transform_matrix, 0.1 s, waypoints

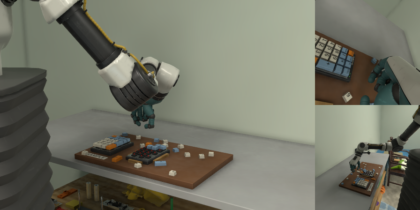R 435 -373 84, 0 0 -100, 72 70 0, 14, tips 17 26 107, 18 68 107, 6 43 74, -10 41 66, -21 39 59. Base. Camera -940 -506 485, 97 6 -22, 6 -100 -1
matrix: -0.697 0.717 0.000 0.435 0.717 0.697 0.004 -0.373 0.003 0.002 -1.000 0.084; gripper: 0.014; thumb: 0.017 0.026 0.107; index: 0.018 0.068 0.107; middle: 0.006 0.043 0.074; ring: -0.010 0.041 0.066; little: -0.021 0.039 0.059
base: 0.000 0.000 0.000

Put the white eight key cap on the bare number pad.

matrix: -0.418 0.908 0.004 0.476 0.908 0.418 -0.001 -0.361 -0.003 0.004 -1.000 0.065; gripper: 0.015; little: -0.022 0.039 0.059
